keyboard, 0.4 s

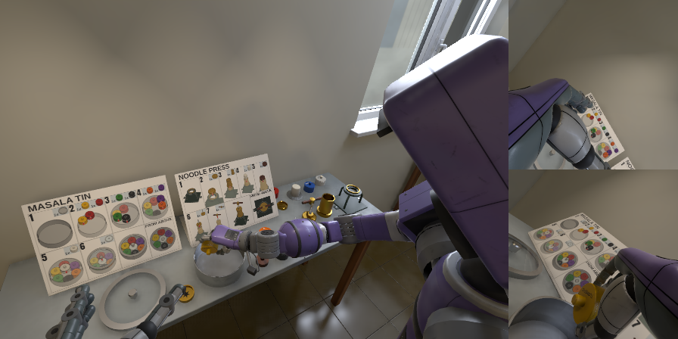R -107 673 529, -49 82 30, -81 -56 19, 36, tips 15 12 125, 15 83 125, 6 44 63, -10 42 56. L -136 298 156, 0 18 98, 99 -10 2, 96, tips 15 12 123, 21 -106 124, 4 -106 125, -13 -107 122. Base. Camera 1631, 3 55 84, 100 -6 0

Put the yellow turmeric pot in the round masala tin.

R> a2 f2 w3 k12 e8 j4 x15
